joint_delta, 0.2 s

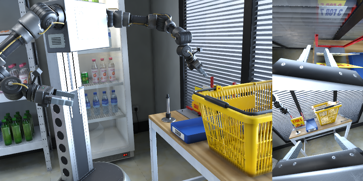R joints -36 44 36 109 -50 22 -145, 370 -447 273, 73 61 -30, 64 -77 2, 110. L joints 84 32 -114 74 -64 -39 -11, 669 427 228, 44 49 -75, 61 -78 -14, 46. Torso joints 853. Base. Camera 1030 -1081 505, -48 84 -24, 87 48 -6

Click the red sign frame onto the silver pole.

R501500498496500502497500 L473504502442569479531500 T501 B500500500
